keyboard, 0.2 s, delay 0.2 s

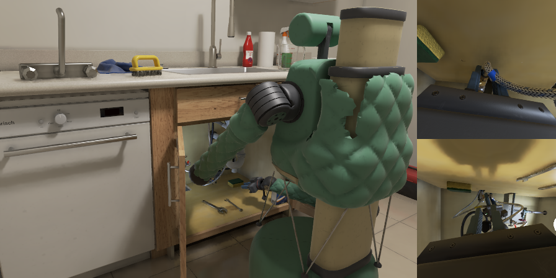R 236 813 1759, -62 38 68, -63 27 -73, 20. L 41 873 1951, 5 89 45, -99 11 -10, 24. Base. Camera 906, 0 28 96, 100 -1 0

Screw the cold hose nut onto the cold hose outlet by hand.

L> i2 l17 x1
